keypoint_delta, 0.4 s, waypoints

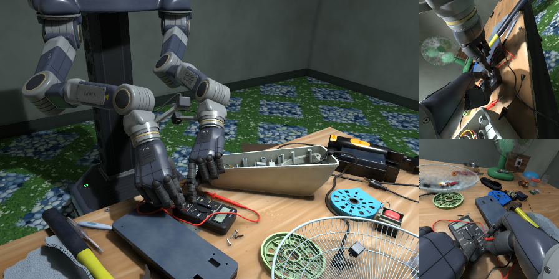R -46 428 538, 43 90 -2, 4 -4 -100, 0, tips 16 36 125, 16 56 127, 6 43 75, -10 40 66, -22 39 59. L 17 444 608, 26 91 -31, 38 20 91, 0, tips 32 -78 94, 29 -110 121, 5 -40 64, -10 -38 59, -22 -38 55. Camera 468, 2 46 89, 100 -4 0

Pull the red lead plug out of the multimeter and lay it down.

R500505498499501500499501500t501527489i504478488m500500497r500500496l501500497 L496518498504501514504504514t501500501i503524504m500500501r500500500l500501500
